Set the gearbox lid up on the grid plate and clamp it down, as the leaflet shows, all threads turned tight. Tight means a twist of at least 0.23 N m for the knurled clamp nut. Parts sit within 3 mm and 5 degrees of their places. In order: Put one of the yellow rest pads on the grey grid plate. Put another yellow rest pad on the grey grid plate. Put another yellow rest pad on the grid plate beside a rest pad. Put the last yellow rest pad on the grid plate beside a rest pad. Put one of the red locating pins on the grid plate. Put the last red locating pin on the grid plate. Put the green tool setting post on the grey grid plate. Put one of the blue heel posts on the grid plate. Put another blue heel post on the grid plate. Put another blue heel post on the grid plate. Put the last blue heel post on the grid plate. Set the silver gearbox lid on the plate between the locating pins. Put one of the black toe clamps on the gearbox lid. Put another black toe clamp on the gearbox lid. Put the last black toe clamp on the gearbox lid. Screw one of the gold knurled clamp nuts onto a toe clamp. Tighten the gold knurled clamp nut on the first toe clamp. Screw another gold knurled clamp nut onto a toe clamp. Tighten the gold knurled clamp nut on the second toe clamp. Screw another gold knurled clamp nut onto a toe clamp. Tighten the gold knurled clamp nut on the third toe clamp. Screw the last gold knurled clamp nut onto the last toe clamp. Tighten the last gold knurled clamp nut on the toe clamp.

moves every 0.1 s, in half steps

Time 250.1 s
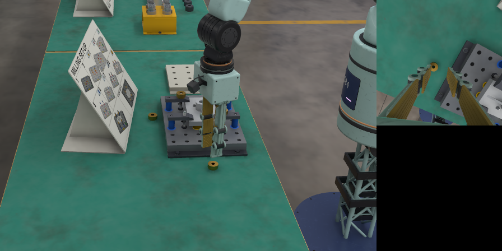C530 R522713582500600500454500589047e564521611

R509520473500466500500
R507516483498478499500
R503510490497488501500
hold
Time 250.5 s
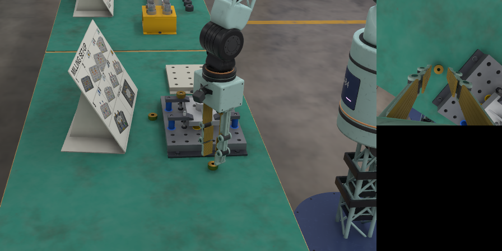C530 R523716579500600500441500581047e564524607

hold
hold
hold
R500508500
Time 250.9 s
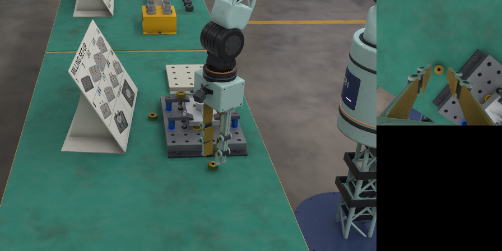C530 R523716579500600500441500581047e564524607

R500516500
R498526499
R501532498
R500528500
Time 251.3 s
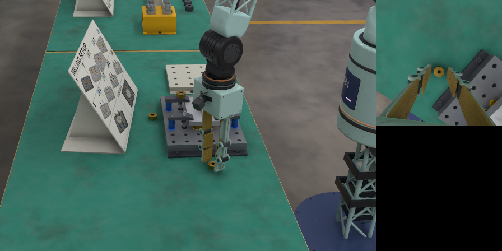C530 R523722579500600500441500581047e561528605

R500518500500500500500
R500508500
hold
hold
R500500500500500500460
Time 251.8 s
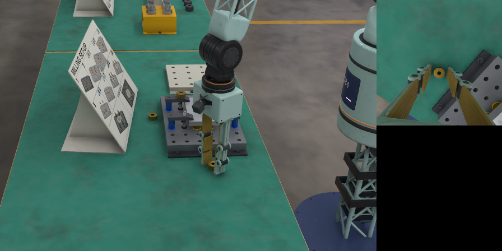C530 R523724579500600500441500581047e560530605

R500500500500500500460
R500500500500500500460
R500500500500500500460
R500500500500500500470
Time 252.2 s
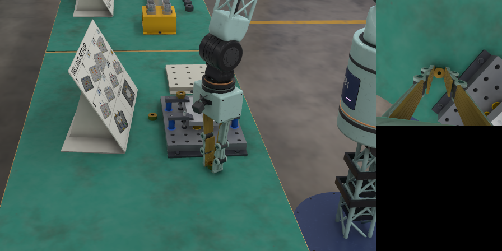C530 R523724579500600500441500581029e560530605

hold
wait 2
R499490502500498500500
R498478503500494500500
R497464510500484500500
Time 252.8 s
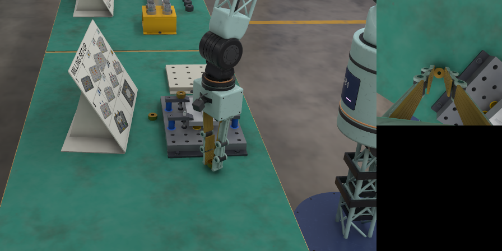C530 R523721579500600500439500579028e561528606

R493454517500472500500
R489452523501460498500
R485458530501452498500
R484466532501446498500
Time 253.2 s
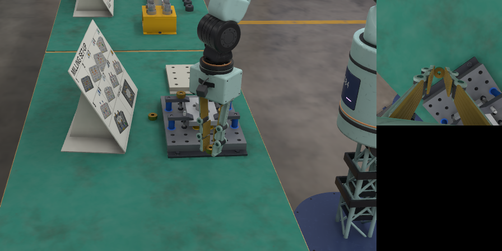C530 R520712584500600500419500558028e564521612

R484470532500444500500
R483474534502444501500
R483478534502444501500
R483482534502442501500
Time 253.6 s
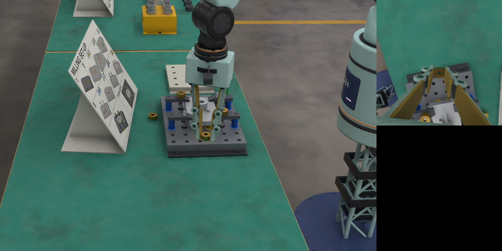C530 R517706591500600499402500518028e564516619

R484480535503442499500
R483482534501442498500
R483484534500442500500
R483488534502442501500
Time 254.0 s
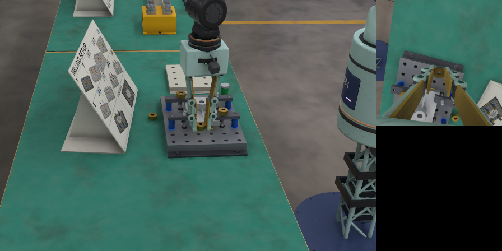C530 R513702599501600499404500472028e563514626

R485488533502442501500
R483488534502442501500
R482488536502442501500
R483490534500442500500
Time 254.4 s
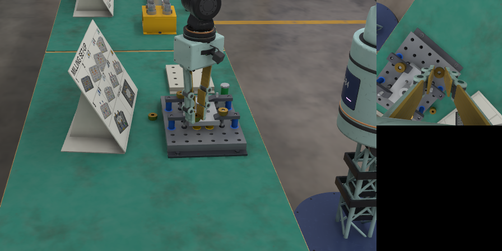C530 R509699607500600500426500433028e562512631

R483492534502442501500
R483494534502442501500
R484496535502442501500
R483498537500442500500
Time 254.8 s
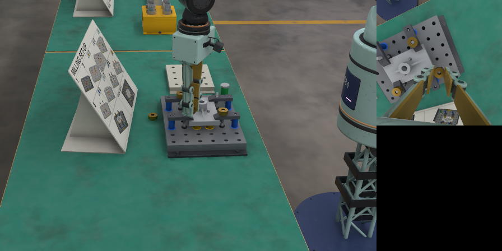C530 R506698614500600500463500407028e560511637

R483498534500444500500
R485502530502450501500
R489506523502458501500
R493508517502470501500
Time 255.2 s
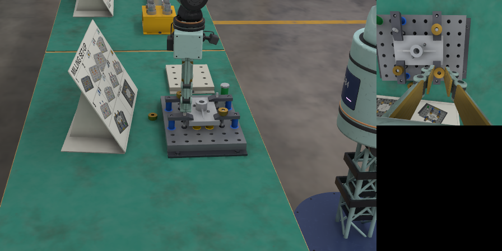C530 R503698620500600500498500400028e558512641

R496508511502484501500
R498506503502494501500
R500502500500498500500
hold
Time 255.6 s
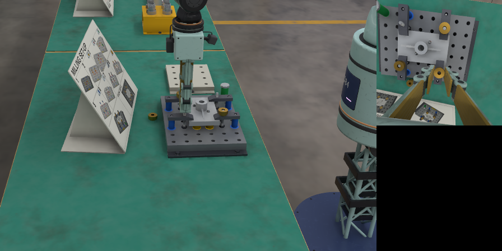C530 R502700622500600500509500400028e557513641

hold
R500502500
R499506502
R500510500
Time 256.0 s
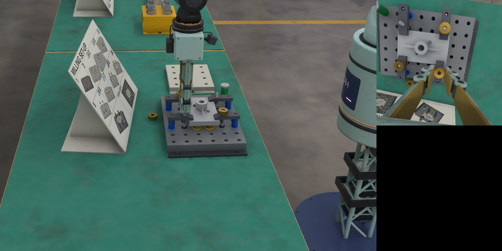C530 R502700622500600500509500400028e557513642

R500512500
R500510500
R500508500
R500506500
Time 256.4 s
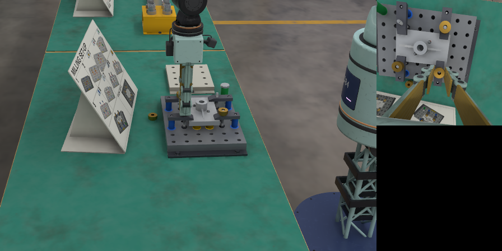C530 R502703622500600500509500400028e555515641

R500506500500504500500
R500502500500532500500
R499502502500564500500
R499502502500578500500
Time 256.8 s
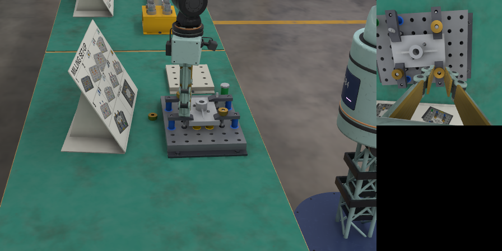C530 R502703622500600500484500401028e555515641

R499502502500580500500
R500502500500580500500
R499502502500578500500
R499502502500578500500
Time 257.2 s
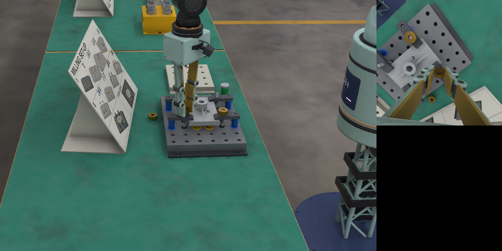C530 R502703622500600500430500429028e555515641

R499502502500578500500
R499502502500580500500
R499502502502580501500
R499502502502578501500
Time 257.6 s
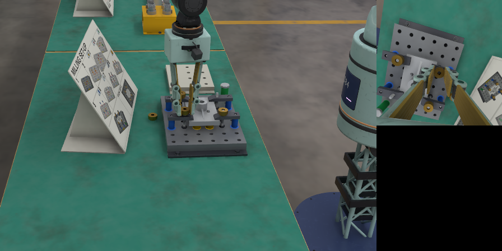C530 R502703622500600500402500482028e555515641

R499502502500578500500
R499502502500578500500
R499502502500580500500
R499502502500578500500
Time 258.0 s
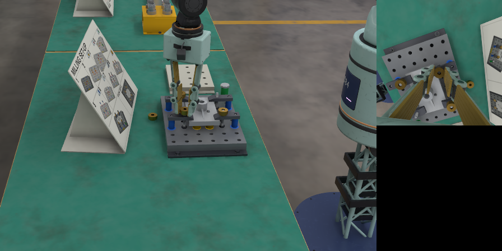C530 R502703622500600500409500542028e555515641

R499502502500580500500
R500502500502580501500
R500502500500578500500
R499502502500578500500
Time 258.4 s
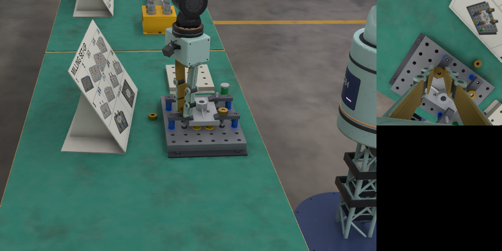C530 R502703622500600500450500587028e555515641

R499502502500578500500
R500502500500578500500
R500502500500578500500
R500502500500580500500
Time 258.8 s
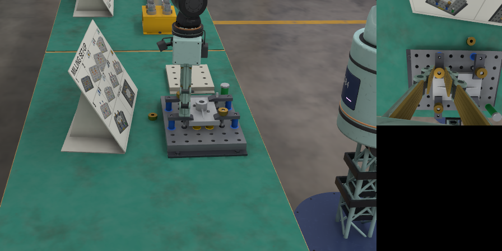C530 R502703622500600500509500600028e555515641

R500502500500580500500
R500502500500578500500
R500502500500578500500
R500502500500578500500
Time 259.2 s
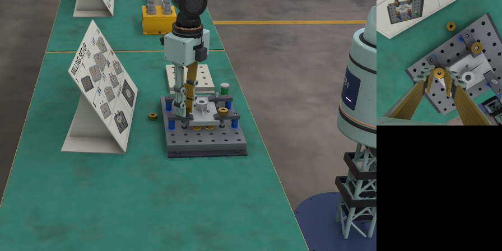C530 R502704622500600500565500576028e555515641

R500502500500578500500
R500502500500578500500
R500502500500578500500
R500502500499578502500
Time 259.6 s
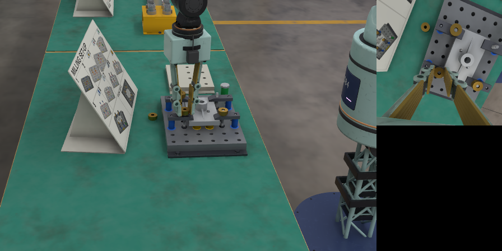C530 R502704622500600500597500525028e555515641

R500502500499578502500
R500502500500578500500
R500500500500578500500
R500500500500578500500
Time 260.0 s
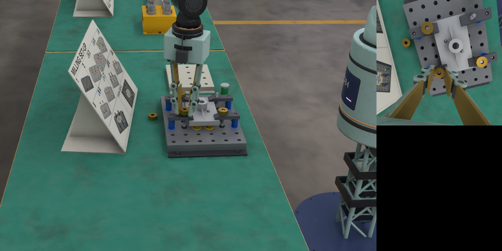C530 R502704622500600500594500465028e555515641

R500500500500580500500
R500500500500578500500
R500500500500568500500
R500500500500538500500
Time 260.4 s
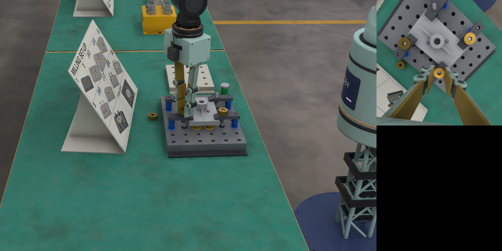C530 R502704622500600500559500419028e555515641

hold
hold
R500502500500500500510
R500502500500500500509
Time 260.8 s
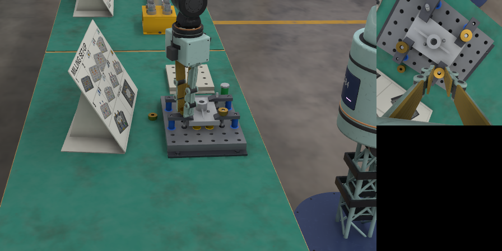C530 R502704622500600500555500416028e555515641

hold
hold
R500498500
R500498500500476500500
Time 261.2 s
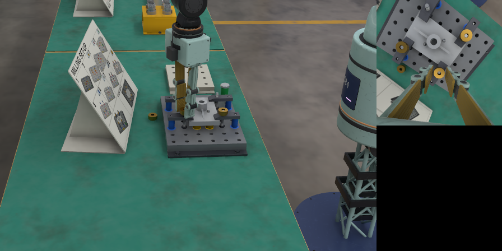C530 R502704622500600500555500416037e555515641

R500500500500442500500
R500500500500424500500
R500500500500422500500
R500500500500422500500
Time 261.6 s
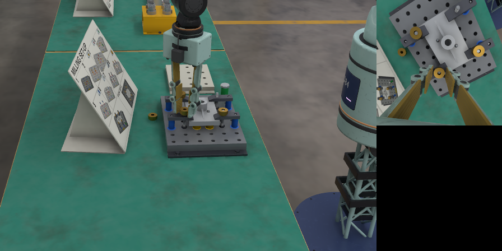C530 R502704622500600500589500455037e555515641

R500500500500422500500
R500500500500422500500
R500498500500420500500
R500498500500420500500
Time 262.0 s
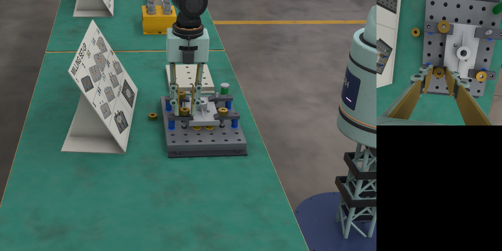C530 R502704622500600500599500515037e555515641

R500500500500422500500
R500500500500422500500
R498500499500422500500
R500498500500422500500
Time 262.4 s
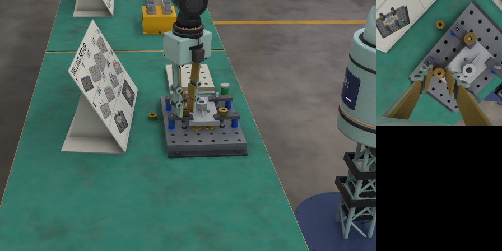C530 R502703622500600500572500569037e555515641

R500500500500422500500
R499500502500422500500
R499500502500422500500
R500500500500422500500
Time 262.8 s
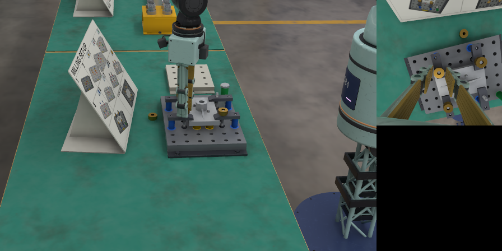C530 R502703623500600500519500598037e555515641

R501500498500422500500
R500500500500422500500
R500498500500422500500
R500498500500422500500
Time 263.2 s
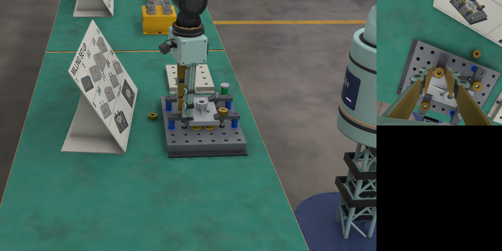C530 R502703622500600500459500591037e555515641

R500500500500422500500
R500500500500422500500
R500500500500422500500
R500500500500422500500
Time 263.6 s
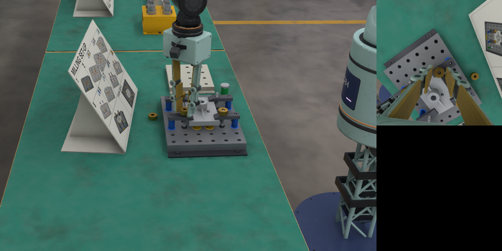C530 R502703622500600500414500551037e555515641

R500500500500422500500
R500500500500422500500
R500498500500422500500
R500500500500420500500
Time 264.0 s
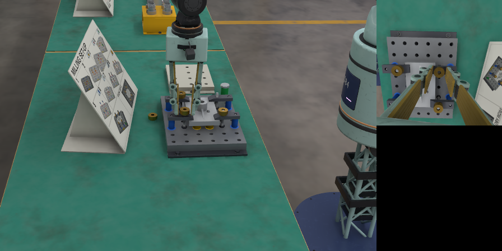C530 R502703622500600500400500493037e555515641

R500500500500422500500
R500500500500422500500
R500498500499422502500
R500498500499422502500
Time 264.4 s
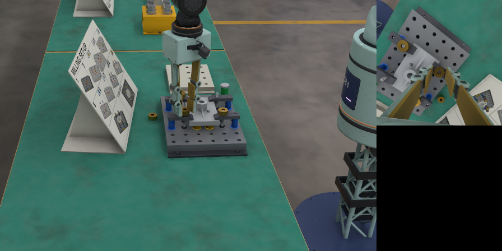C530 R502703622500600500423500437037e555515641

R500500500500422500500
R500500500500422500500
R500500500500422500500
R500500500500422500500
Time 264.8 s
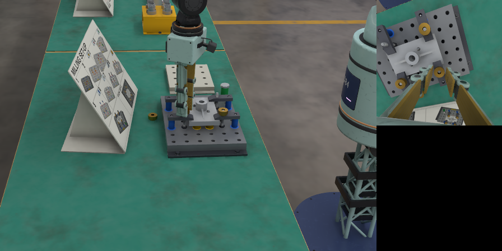C530 R502703622500600500466500406037e555515641

R500500500500426500500
R500500500500452500500
hold
R500500500500498500500
